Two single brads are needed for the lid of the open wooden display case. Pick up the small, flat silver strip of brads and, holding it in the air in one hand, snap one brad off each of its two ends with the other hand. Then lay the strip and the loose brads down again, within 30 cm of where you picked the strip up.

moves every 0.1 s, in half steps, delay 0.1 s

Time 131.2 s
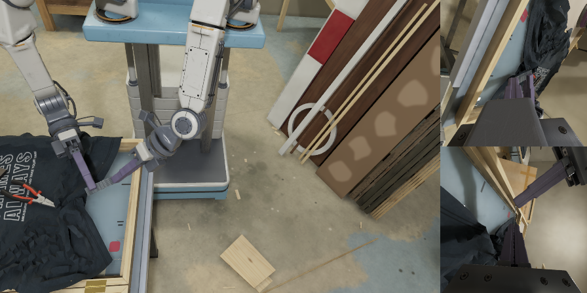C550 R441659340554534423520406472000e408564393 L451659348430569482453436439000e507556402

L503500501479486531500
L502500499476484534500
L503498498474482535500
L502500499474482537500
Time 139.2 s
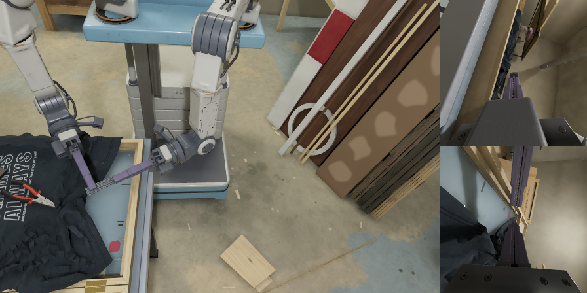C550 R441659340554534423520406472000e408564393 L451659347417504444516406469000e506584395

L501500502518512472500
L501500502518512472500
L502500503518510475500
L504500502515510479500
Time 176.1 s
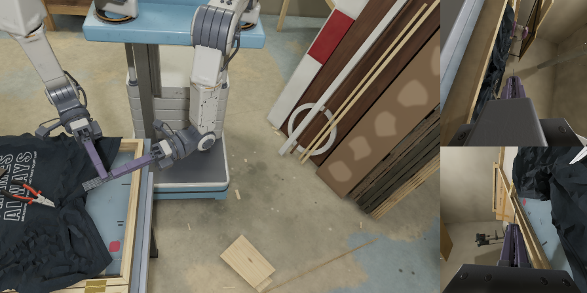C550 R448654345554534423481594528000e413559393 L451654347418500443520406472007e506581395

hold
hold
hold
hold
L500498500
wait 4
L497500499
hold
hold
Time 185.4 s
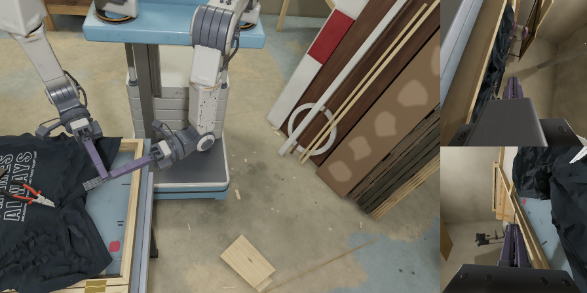C550 R448654345554534423480594528000e413559393 L450653347418500443520406472001e506581395

L508500505
L508500505
L508500505
hold
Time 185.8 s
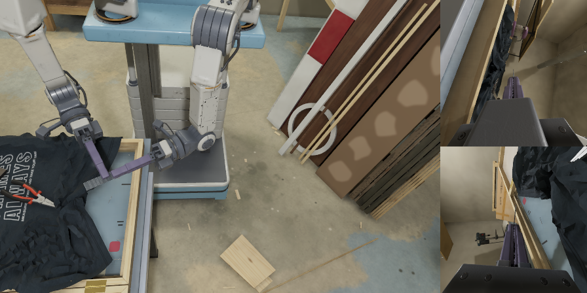C550 R448654345555534423480594528000e413559393 L451653347418500443520406472001e506581395

hold
L508500505
hold
L509500506
L511500507
L511500507
L510500505
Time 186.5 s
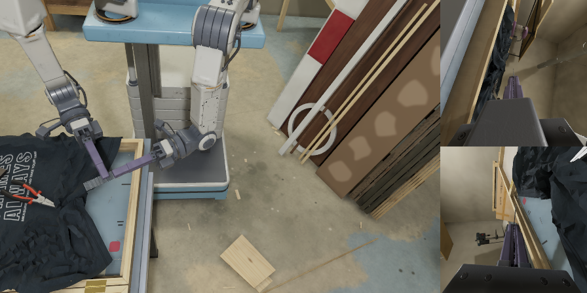C550 R448654345554534423481594528000e413559393 L452654348418500443520406472000e506581395

L504498502
hold
hold
L504490495
L510478489
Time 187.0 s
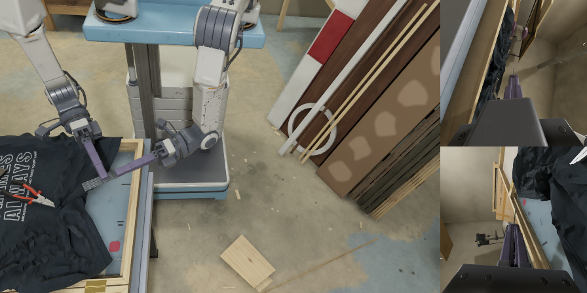C550 R448654344554534423481594528000e413559393 L453653349418500443520406472000e507581395

L515464479
L514456473
R500500504 L497462464
R501500509 L477476458
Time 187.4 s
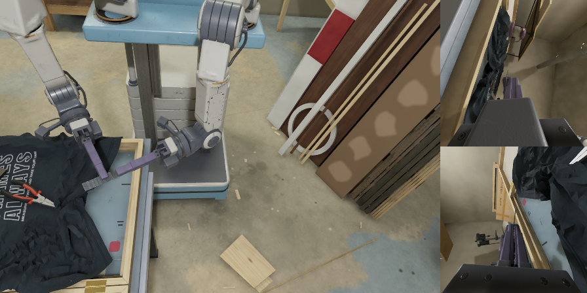C550 R448654344554534423481594528000e413559393 L454649346418500443520406472000e510576395

R499500517 L456490454
R499498522 L446500454
R499498524 L440504452
R500498526 L440504455
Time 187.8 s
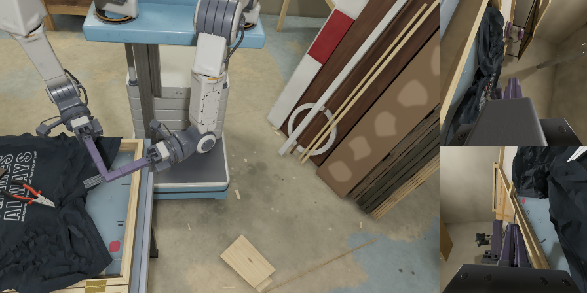C550 R448654347554534423481594528000e413559394 L449646338418500443520406472000e506576396

R500500526 L448504461
R500500526 L461504470
R499500522 L478502483
R500500519 L490502492
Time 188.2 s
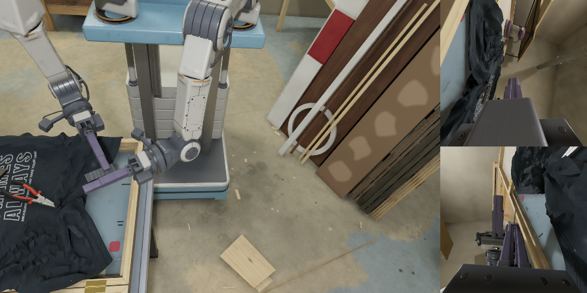C550 R447653351554534423481594528000e411559394 L440646331418500443520406472000e501580397

hold
hold
hold
hold
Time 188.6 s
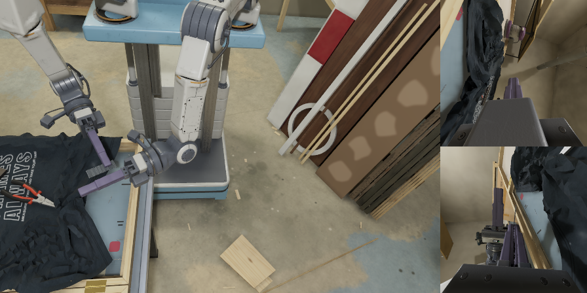C550 R447654353554534423481594528000e410559394 L438647330418500443520406472000e501581397

L509498511
L519496523500500500506
L532496541
R500500500 L542496554500500500505
L550494563
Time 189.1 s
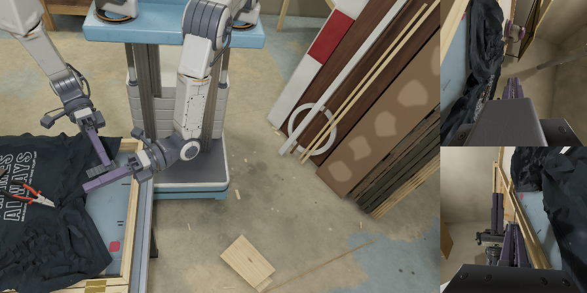C550 R447654353554534423481594528000e410559394 L441646334418500443520406472002e502579397

L552492566
L552494566
L550496566500500500504
L539504560
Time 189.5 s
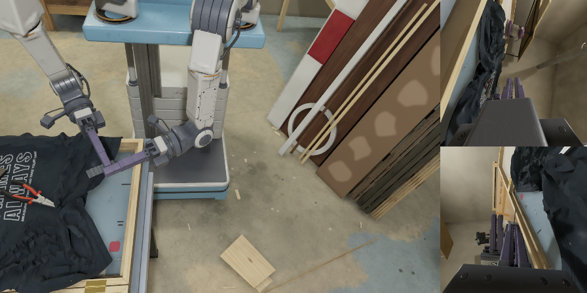C550 R447654353554534423481594528000e410559394 L450645345418500443520406472004e506574396

L525512553
L503526543
L487536536
L480536529
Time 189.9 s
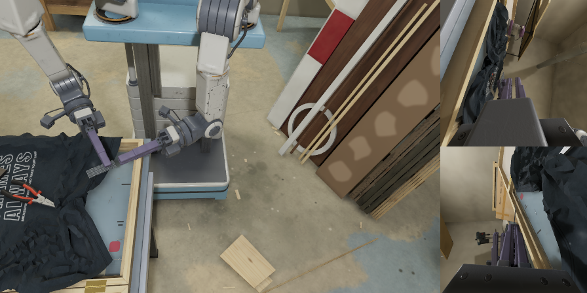C550 R447654353554534423481594528000e410559394 L455647354418500443520406472007e508574396

L482530520
L486518508
L488510500
L490504495
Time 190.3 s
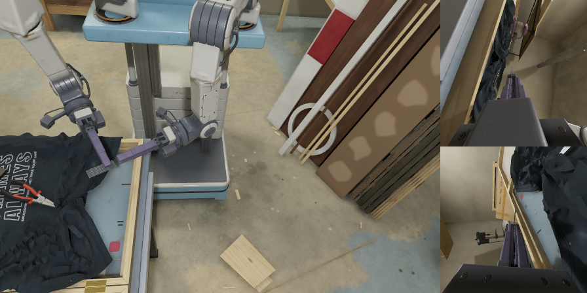C550 R447654353554534423481594528000e410559394 L452652358418500443520406472007e504579396

L491502494
L491500494
L492500495
hold
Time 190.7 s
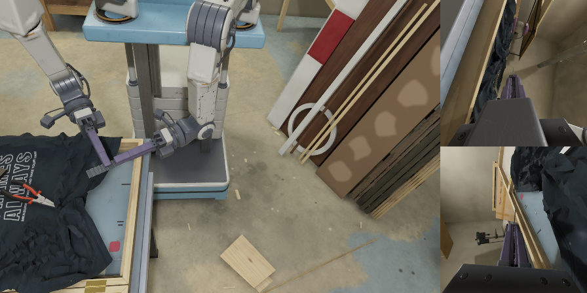C550 R447654353554534423481594528000e410559394 L450653357418500443520406472007e503580396

L496498498
hold
hold
hold
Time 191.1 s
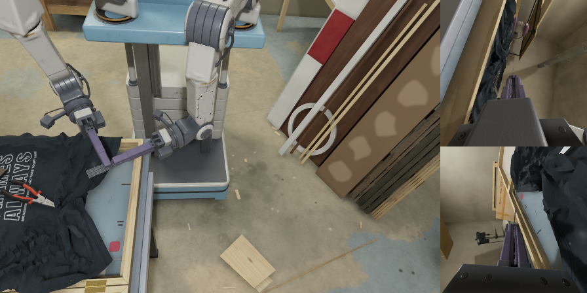C550 R447654353554534423481594528000e410559394 L449653356418500443520406472007e503580396

L499500498
L497502499500500500493
hold
hold
hold
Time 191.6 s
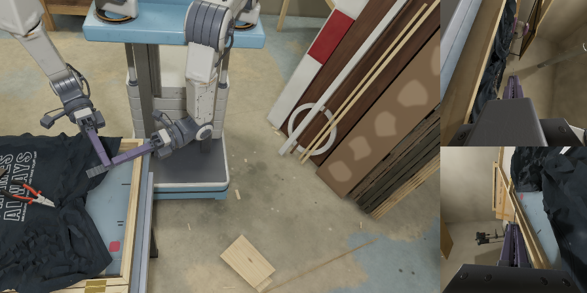C550 R447654353554534423481594528000e410559394 L449653356418500443520406472001e502580396

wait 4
L501498502
L504498502
L505498504
L508500505
L509500506
L509500506
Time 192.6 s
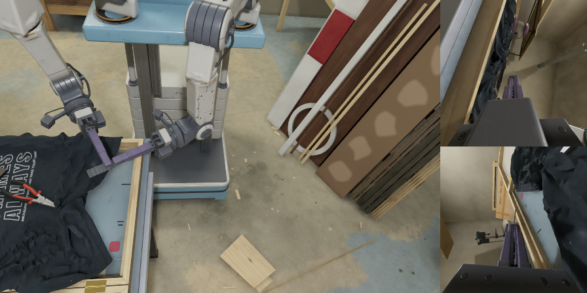C550 R448654354554534423481594528000e410559394 L449653357418500443520406472001e503580396

L511500507
L511500507
hold
hold
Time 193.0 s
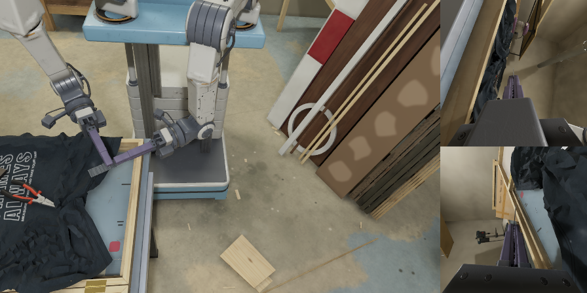C550 R448654354555534424481594528000e411559394 L450653357418500443520406472001e503580396

hold
L510500505
L512500509
L515500509
L515500509
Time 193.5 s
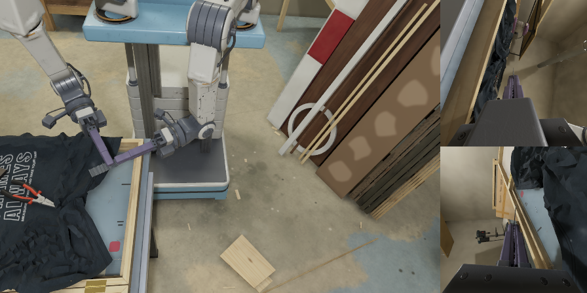C550 R449654355556534424481594528000e411559394 L451653358418500443519406472001e504580396

hold
hold
hold
L514500508
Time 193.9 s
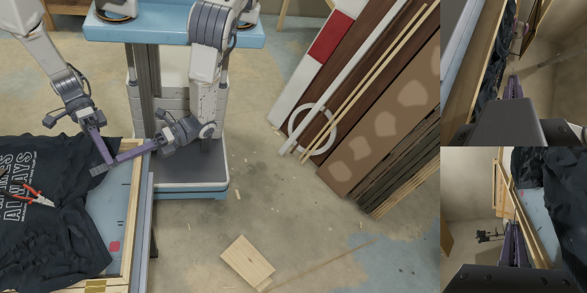C550 R449654355556534424481594528000e411559394 L451653358418500443519406472001e504580396

L515500509
L515500509
L508500505
L505500504
